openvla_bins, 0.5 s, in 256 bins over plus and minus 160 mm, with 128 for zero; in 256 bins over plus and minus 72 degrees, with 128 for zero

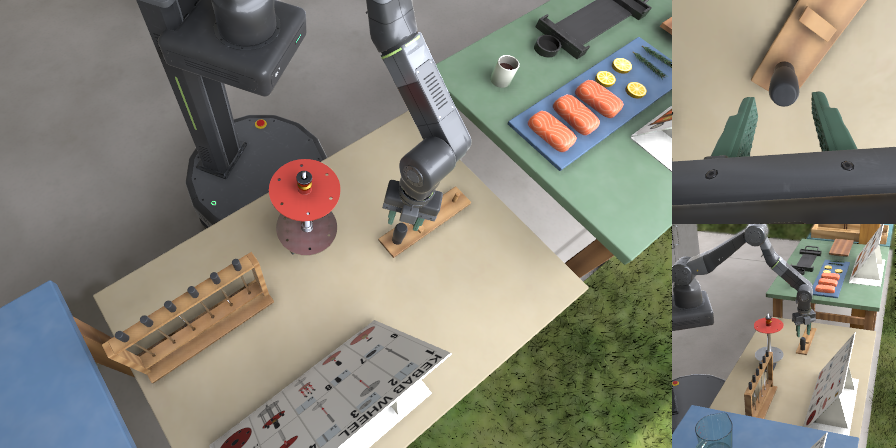R 152 -5 1005, -4 45 89, 96 25 -8, 46. Base. Camera 1000, 3 -45 -89

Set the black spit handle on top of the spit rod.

127 144 159 128 128 128 107 128 128 128
